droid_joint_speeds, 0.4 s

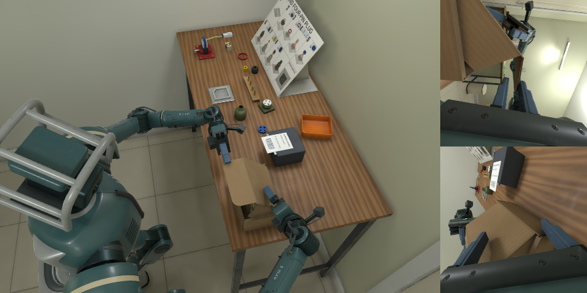R joints 76 37 -70 76 -57 61 3, 571 -67 907, 9 84 -53, 44 -51 -74, 104. L joints 44 44 -37 94 -39 66 10, 462 94 956, -10 -100 0, -14 1 99, 20. Torso joints 262. Base. Camera 240 -480 1867, 19 57 -80, 95 -32 0

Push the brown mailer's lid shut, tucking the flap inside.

[0.00, 0.00, 0.00, 0.00, 0.00, 0.00, 0.00, 0.05, 0.13, 0.35, 0.10, 0.30, -0.23, -0.13, 0.03, 0.82, 0.000, 0.000, 0.000, 0.000]
